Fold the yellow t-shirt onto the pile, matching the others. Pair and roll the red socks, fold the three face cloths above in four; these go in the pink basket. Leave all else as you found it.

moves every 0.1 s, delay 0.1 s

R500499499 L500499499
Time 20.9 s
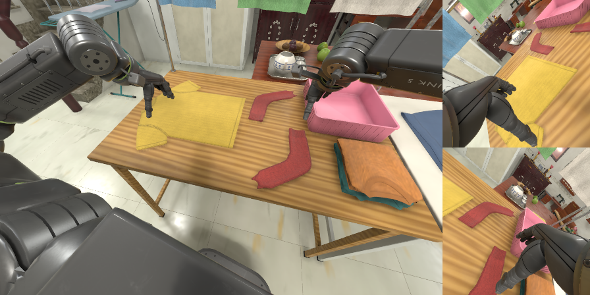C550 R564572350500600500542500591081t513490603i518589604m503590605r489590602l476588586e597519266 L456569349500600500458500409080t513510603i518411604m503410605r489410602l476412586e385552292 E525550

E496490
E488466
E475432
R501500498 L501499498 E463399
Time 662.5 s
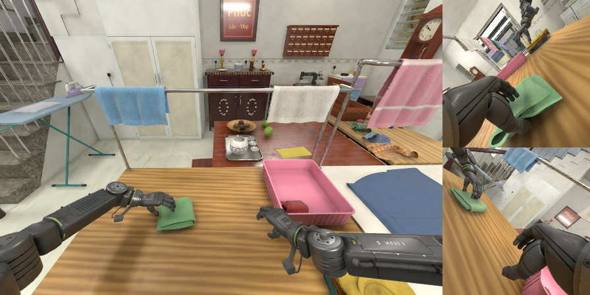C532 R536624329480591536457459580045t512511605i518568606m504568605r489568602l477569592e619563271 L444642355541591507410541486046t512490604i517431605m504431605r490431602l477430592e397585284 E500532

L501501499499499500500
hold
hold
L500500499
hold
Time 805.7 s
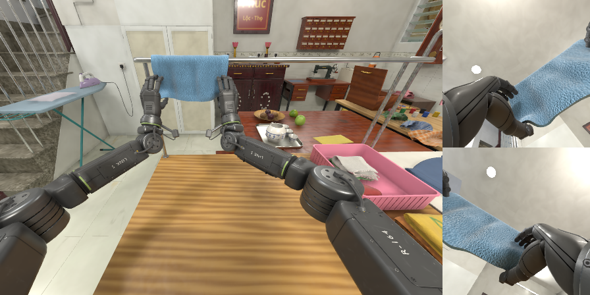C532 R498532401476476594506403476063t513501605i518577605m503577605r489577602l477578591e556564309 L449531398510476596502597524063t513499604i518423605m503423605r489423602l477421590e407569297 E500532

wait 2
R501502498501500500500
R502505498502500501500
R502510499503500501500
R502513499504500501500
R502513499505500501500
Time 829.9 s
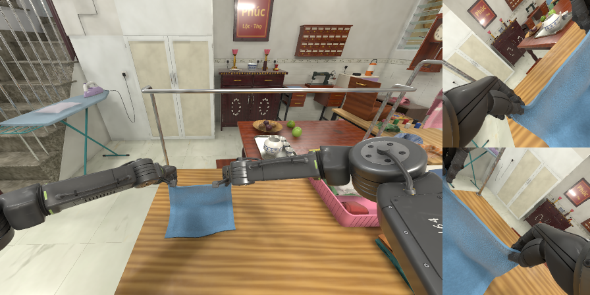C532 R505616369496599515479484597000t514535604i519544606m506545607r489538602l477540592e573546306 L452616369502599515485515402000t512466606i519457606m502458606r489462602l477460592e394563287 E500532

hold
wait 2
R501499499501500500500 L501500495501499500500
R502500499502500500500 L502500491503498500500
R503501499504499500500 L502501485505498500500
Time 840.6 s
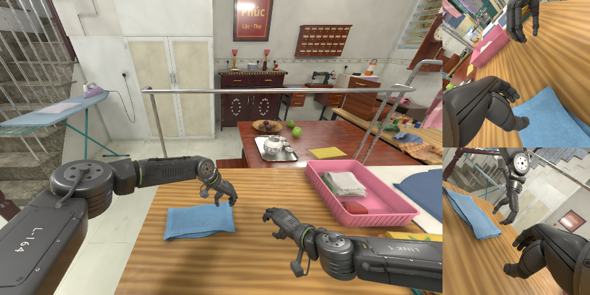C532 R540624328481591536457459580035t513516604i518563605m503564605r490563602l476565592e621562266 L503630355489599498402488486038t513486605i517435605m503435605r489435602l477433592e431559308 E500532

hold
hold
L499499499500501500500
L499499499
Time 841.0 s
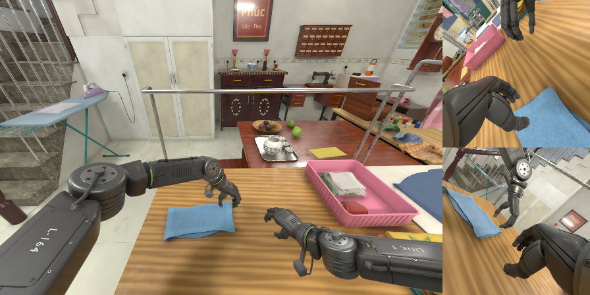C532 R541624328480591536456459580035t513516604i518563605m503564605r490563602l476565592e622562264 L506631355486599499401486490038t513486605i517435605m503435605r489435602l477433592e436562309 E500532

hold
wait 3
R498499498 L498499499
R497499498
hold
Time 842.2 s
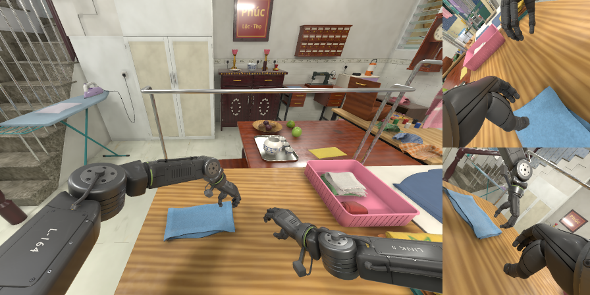C532 R541624328480591535456459580035t513516604i518563605m503564605r490563602l476565592e622562265 L506631355486599499401486491038t513486605i517435605m503435605r489435602l477433592e436562308 E500532

L502510497500501501500
L503513497500501502500
L504516497500502502500
L503517497500502502500
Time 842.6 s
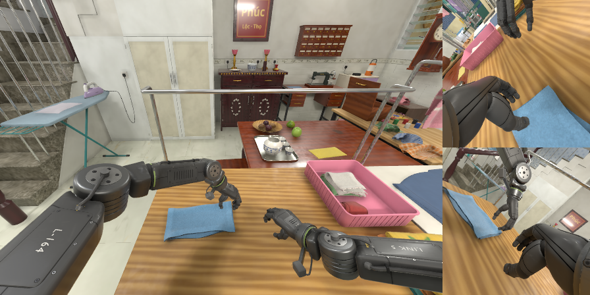C532 R541624328480591536456459580035t513516604i518563605m503564605r490563602l476565592e622562265 L507635355485599499402485492038t513486605i517435605m503435605r489435602l477433592e438563309 E500532

L502517497
L501518497500501501500
L500517498501501501500
L500517498
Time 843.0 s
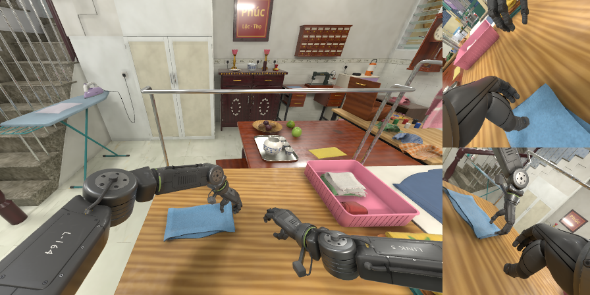C532 R541624328480591535456459580035t513516604i518563605m503564605r490563602l476565592e622561265 L507640355483599499402483493038t513486605i517435605m503435605r489435602l477433592e441566309 E500532

L500515498
L500512499
hold
hold
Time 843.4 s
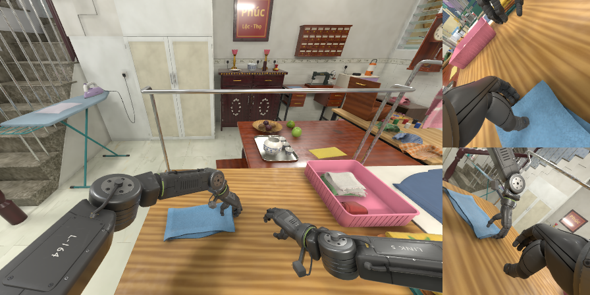C532 R541624328480591535456459580035t513516604i518563605m503564605r490563602l476565592e622561265 L508645354482598499402482494038t513486605i517435605m503435605r489435602l477433592e442570308 E500532

hold
L499500499
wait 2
L498500499t500495500i500504500m500504500r500505500l500504500
L497500499
L495501499t500495500i500504500m500504500r500505500l500504500
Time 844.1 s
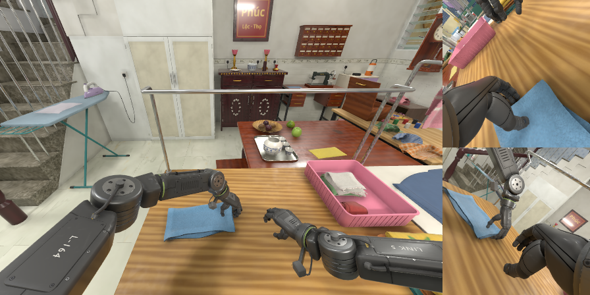C532 R541624328480591536456459580035t513516604i518563605m503564605r490563602l476565592e622561265 L508646355483598499402483494034t513484605i517437605m504437605r489437602l477435592e443570308 E500532

L495500498t500495500i500504501m500504501r500505500l500504500
L494500498t500495500m500504501r500505500l500504500
L494500498t500495500i500505500m500505500r500505500l500504500
L494501499t500495500i500507500m500506500r500505500l500505500
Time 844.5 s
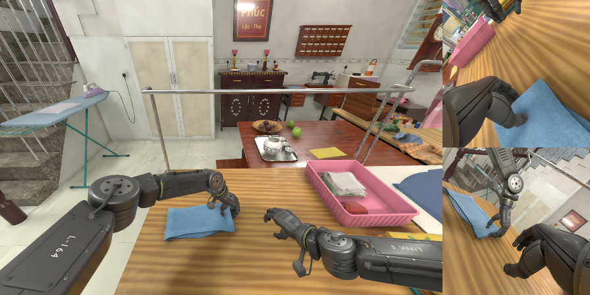C532 R541624328480591536456459580035t513516604i518563605m503564605r490563602l476565592e622561265 L506646355483598499402483494025t513479605i517441606m504442606r489443602l477440592e441570308 E500532

L495501499t500495500i500507500m500506500r500505500l500505500
L495500499t500495500i500506500m500505500r500505500l500505500
L495500498t500495500i500507500m500506500r500506500l500505500
L494500498t500494500i500507500m500506500r500506500l500505500
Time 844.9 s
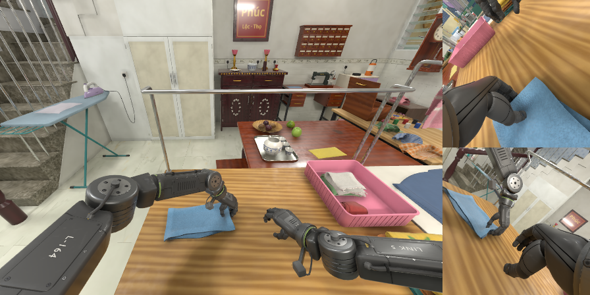C532 R541624328480591536456459580035t513516604i518563605m503564605r490563602l476565592e622561265 L505646354482598499402482494013t513474605i517449606m504449606r489449602l477446592e440570308 E500532

L494500499t500494500i500507500m500506500r500506500l500506500
L495501499t500493499i500509498m500507499r500506500l500506500
L496501499t500497499i500510497m500508498r501506500l500506500
Li500505499m500508499r501506499l500506500
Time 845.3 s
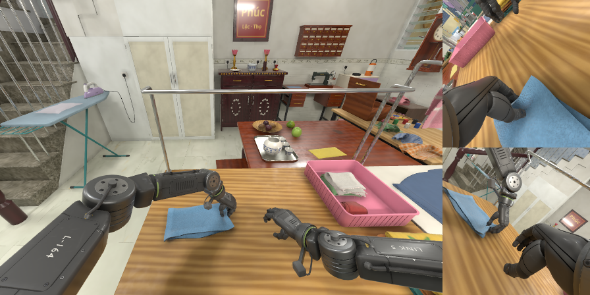C532 R541624328480591536456459580035t513516604i518563605m503564605r490563602l476565592e622561265 L504646354482598500402482494006t513472606i518453607m503453607r489456603l477453592e439570308 E500532

Lt500497499m500508499r500505499l500506500
Lt500489497i499507498m500504498
Lt502475491i499514494m501506495r500502500
L499502499t504465483i498519491m501509493
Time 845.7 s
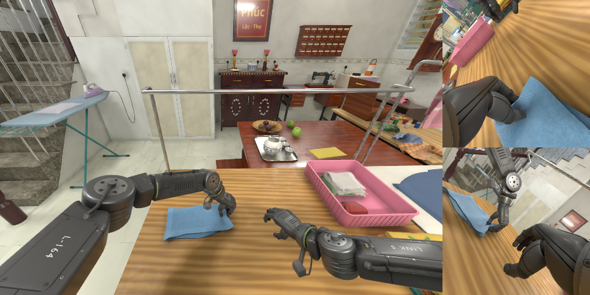C532 R541624328480591536456459580035t513516604i518563605m503564605r490563602l476565592e622561265 L503646354482598500402482494005t513473605i518455606m503456607r489461602l477460592e439570308 E500532

Lt505463481i498520490m501511493
hold
Lt504465482
hold
hold
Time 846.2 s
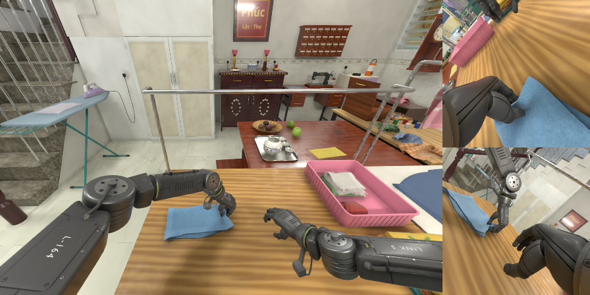C532 R541624328480591536456459580035t513516604i518563605m503564605r490563602l476565592e622561265 L503646355482598500402482494002t512471605i517456606m501456606r489461603l477460592e439570308 E500532

L498499498500500499500
L496497498500500498500
L494494497500500496500
L492491497500499495500
L490489497500499494500
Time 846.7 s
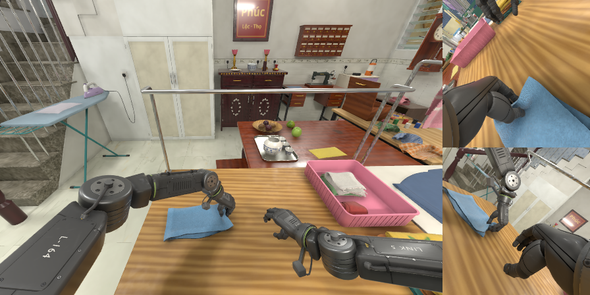C532 R541624328480591535456459580035t513516604i518563605m503564605r490563602l476565592e622561265 L502645354484599500401484494002t512470605i517455606m501456606r489461603l477460592e437570308 E500532

L490487497500499494500
L490487497500499494500
L490488497500499494500
L492490497500500495500
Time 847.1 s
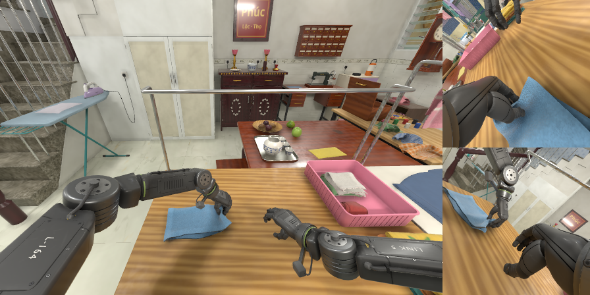C532 R541624328480591536456459580035t513516604i518563605m503564605r490563602l476565592e622561265 L500642353491600499401491493002t512470605i517455606m501456606r489461603l477460592e431569307 E500532

L493492497500500496500
L495494498
hold
hold
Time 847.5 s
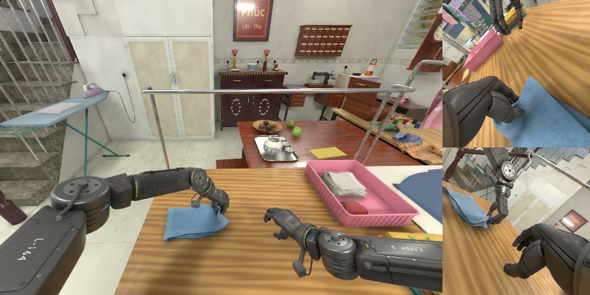C532 R541624328480591535456459580035t513516604i518563605m503564605r490563602l476565592e622561265 L498639353495600500400495493002t512470605i517455606m501456606r489461603l477460592e427569306 E500532

hold
hold
hold
L497496498500500499500
L494493498500499497500
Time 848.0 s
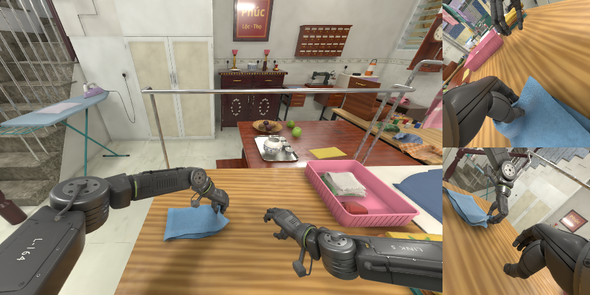C532 R541624328480591535456459580035t513516604i518563605m503564605r490563602l476565592e622561265 L498639353495600499400495493002t512470605i517455606m501456606r489461603l477460592e427569306 E500532

L489488498500499496500
L485484497500499495500
L482482497501499494500
L481481496501499493500
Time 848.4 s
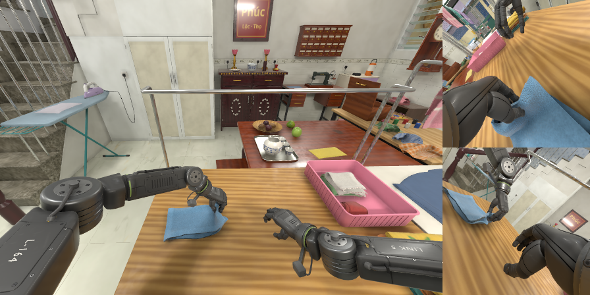C532 R541624328480591535456459580035t513516604i518563605m503564605r490563602l476565592e622561265 L496636353498600499400498492002t512470605i517455606m501456606r489461603l477460592e423568305 E500532

L480481497501499493500
L480482496500499493500e476495490
L479482496500499494500e478497490
L478482496500499494500e477495489
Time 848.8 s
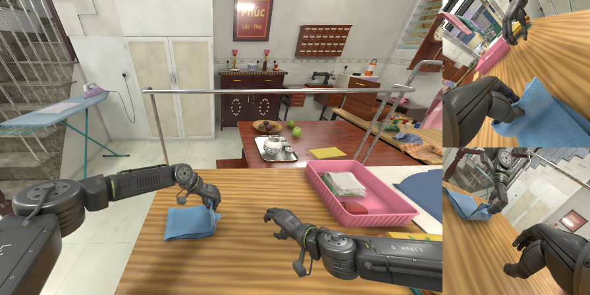C532 R541624328480591535456459580035t513516604i518563605m503564605r490563602l476565592e622561265 L491631352505600500401505491002t512470605i517455606m501455606r489461602l477460592e415567302 E500532

L478482496501499493500
L477483496501499493500
L476485496501499493500
L476489496500499493500
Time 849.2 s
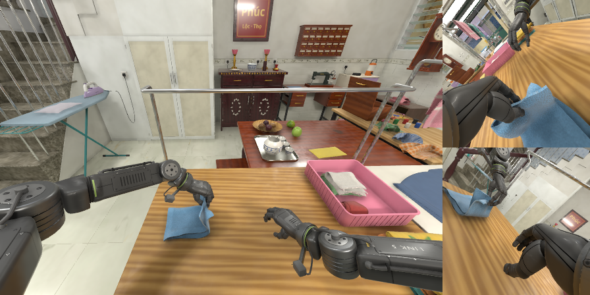C532 R541623328480591535456459580035t513516604i518563605m503564605r490563602l476565592e622561265 L484625351512599501401512490002t512469605i517454606m500455606r489461602l477460592e407565298 E500532

L474494496500499494500
L474498495500498494500
L474501495501498494500
L475503495501498494500
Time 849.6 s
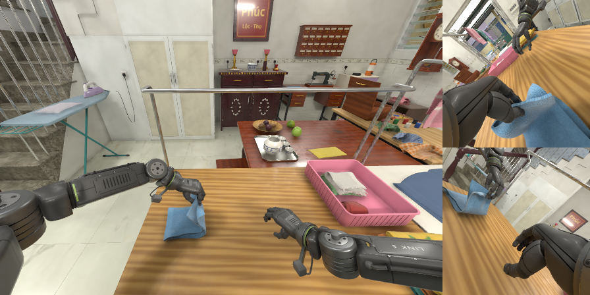C532 R541623328480591535456459580035t513516604i518563605m503564605r490563602l476565592e622561265 L477622350519598502402519489002t512469605i517454606m500455606r489461602l477460592e400567293 E500532

L477508496501499494500
L479513496501499494500
L481518497501499494500
L481521497501499494500
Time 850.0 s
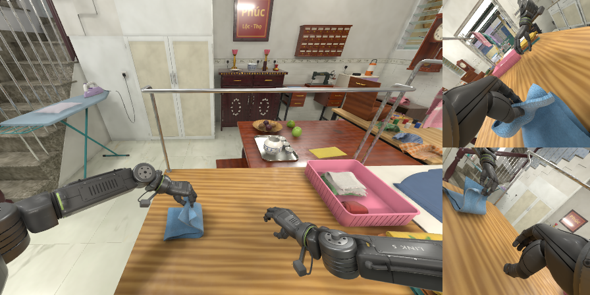C532 R541623328480591536456459580035t513516604i518563605m503564605r490563602l476565592e622561265 L470624349525597503404525487002t512469604i517454606m500455606r489461602l477460592e395570288 E500532

L481521497501499494500e496515491
L481521496501500494500
L481519496501499493500
L481519496501499493500
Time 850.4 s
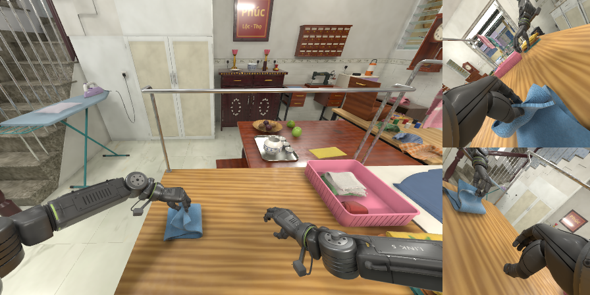C532 R541623328481591536456459580035t513516604i518563605m503564605r490563602l476565592e622561265 L464631348531595504406532487002t512469604i517454607m500455607r489461602l477460592e393576284 E500532

L483516496501499494500
L487513497501500495500
L492508498
hold
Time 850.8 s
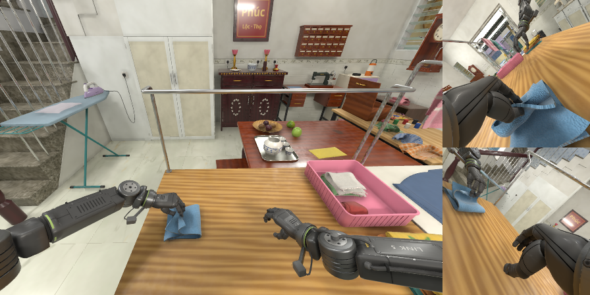C532 R541624328481591535456460580035t513516604i518563605m503564605r490563602l476565592e622561265 L459636348538592505409538487002t512468604i517454607m500454607r489461602l477460592e392580281 E500532

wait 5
L501499499
hold
hold
L499500498500500499500
L496502498500500498500
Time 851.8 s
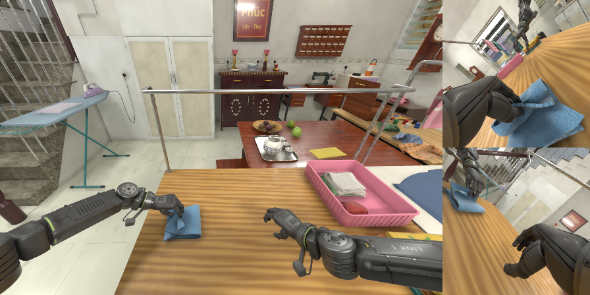C532 R541624328481591536456460580035t513516604i518563605m503564605r490563602l476565592e622561265 L459637348539592506409539487002t512468604i517454607m500454607r489461602l477460592e392581281 E500532

L494503498500499496500
L493504498500499496500
L493504498501499496500
L494503498501500496500e501511495
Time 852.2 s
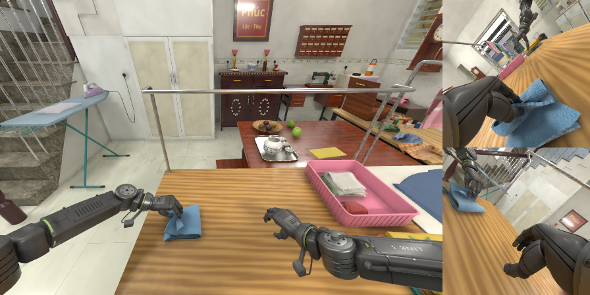C532 R541624328481591535456460580035t513516604i518563605m503564605r490563602l476565592e622561265 L457638347542591506410542486002t512468604i517454607m500454607r489461603l477460592e392583280 E500532

L495503498
hold
hold
hold
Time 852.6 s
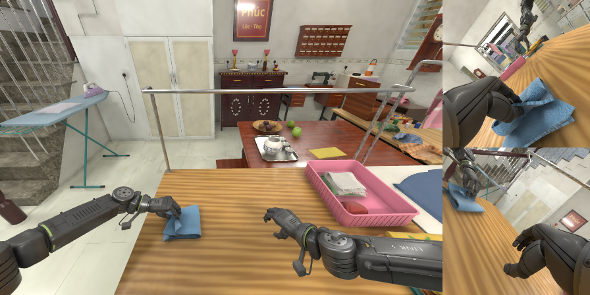C532 R541624328481591536456460580035t513516604i518563605m503564605r490563602l476565592e622561265 L456639347545589506412545487002t512468604i517454607m500454607r489461603l477460592e392585278 E500532

hold
L500499499m504513494
L500498499t503479491i499513495m503506496r499493501l498494501
L499497499t501503499i500494499m502490499r498480502l497484502
L498496499t500520501i501481499m500481498r499472501l499474500
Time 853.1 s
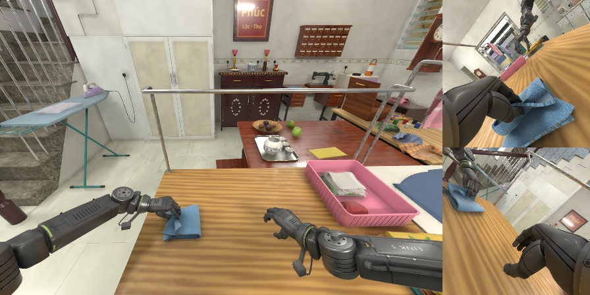C532 R541623328481591536456460580035t513516604i518563605m503564605r490563602l476565592e622561265 L456639347545589506412545487002t512468604i517453607m503453607r489460603l476459592e392585278 E500532

L497496499t500523501i501481499r501481499l502477499
L497496499t500520500i501483499m501487499r502492498
L497496499t500508499i500493499r501496498l502494499
L497495499t500501500i500498500m500497500
